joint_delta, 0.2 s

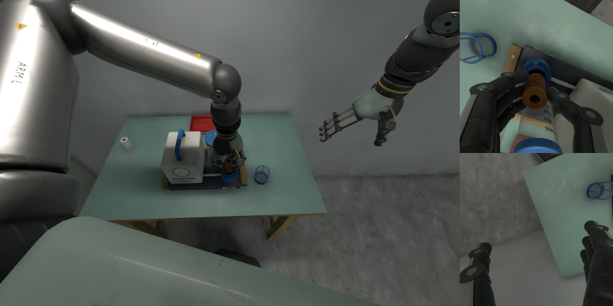R joints 134 35 -127 101 -74 32 60, 534 -237 259, 0 0 -100, 0 100 0, 126, tips 0 -75 145, 23 74 147, 0 74 147, -23 74 147. L joints 115 27 -117 119 -66 12 125, 446 108 120, 0 -1 -100, -57 82 -1, 26, tips 0 21 144, 23 -19 146, 0 -23 147, -23 -19 146. Torso joints 678. Base. Camera 128 18 617, 58 15 -80, 25 -97 0

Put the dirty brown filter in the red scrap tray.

Ri500500500m500500500r500500500 L547509514501483554494485t500497499i500501500m500505499r500500500 B500500500
